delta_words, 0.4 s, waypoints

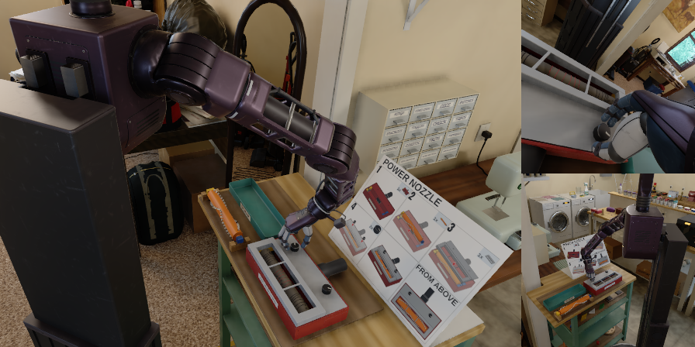R 129 778 814, 0 100 -1, -100 0 -7, 31, tips 13 18 104, 20 61 105, 6 61 105, -8 33 55, -18 33 50. Base. Camera 854, 2 56 83, 100 -4 0

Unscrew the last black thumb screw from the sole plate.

R left 1 up 1 near 1 tipaway 1 cw 51 open 1t500500500i500500500m500500500r500500500l500500500 B500500500
